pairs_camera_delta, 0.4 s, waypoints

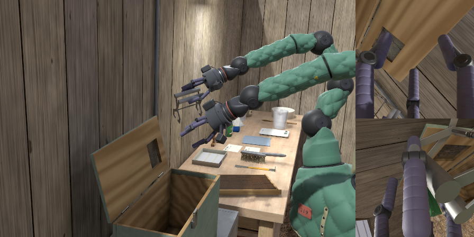R 35 -100 1677, -89 46 -5, 25 56 79, 62. L 37 56 1384, -79 50 35, -49 -19 -85, 63. Camera 1800, 3 -97 -25

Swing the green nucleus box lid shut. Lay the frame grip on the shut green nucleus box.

R: position x=-85 y=-60 z=-66 rotation rx=-10.3 ry=+1.9 rz=-4.1 grip=-21 | L: position x=-55 y=+12 z=+25 rotation rx=-24.0 ry=+9.5 rz=+18.2
